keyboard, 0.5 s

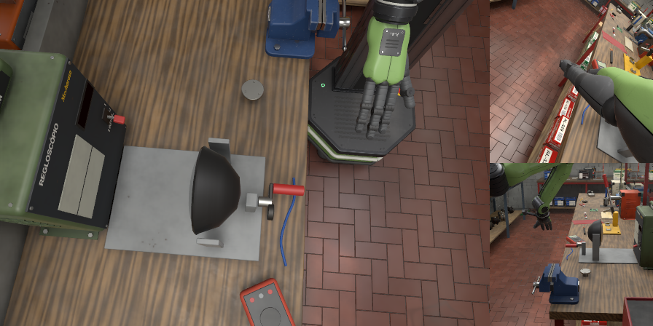R 252 558 313, 0 100 0, -8 0 -100, 33, tips 66 97 78, 26 139 102, 4 151 104, -17 141 101. Camera 1627, 2 96 28, 100 -2 0

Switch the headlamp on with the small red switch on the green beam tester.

> x33 thumb -21 -19 18 index 2 -25 19 middle 1 -113 -27 ring 6 -103 -20
